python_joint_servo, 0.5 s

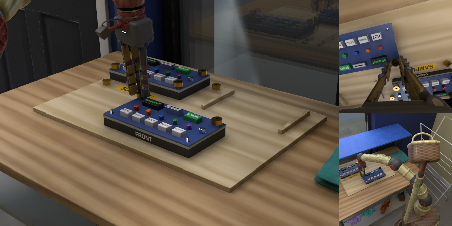R joints -41 36 21 57 -3 62 36, 614 490 77, 8 1 -100, -10 100 1, 22. Torso joints 51. Base. Camera -6 -603 589, 49 76 -42, 83 -55 -3
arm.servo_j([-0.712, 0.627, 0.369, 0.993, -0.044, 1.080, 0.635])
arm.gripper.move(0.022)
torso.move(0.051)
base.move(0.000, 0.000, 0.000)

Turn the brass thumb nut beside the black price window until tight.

arm.servo_j([-0.710, 0.618, 0.376, 0.998, -0.037, 1.071, 1.768])
arm.gripper.move(0.015)
